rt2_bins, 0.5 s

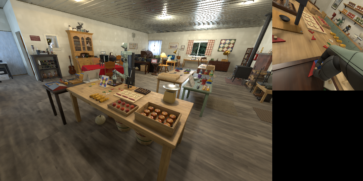R 397 14 47, 1 0 -100, 75 66 0, 3, tips 19 41 149, 21 73 150, 8 53 80, -13 50 71. Base. Camera 1854 1596 756, -76 -53 -38, -59 81 3

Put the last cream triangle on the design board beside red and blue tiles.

0 163 149 153 128 127 106 236 128 125 128 128 130 128 128 126 134 128 127 135 128 128 128
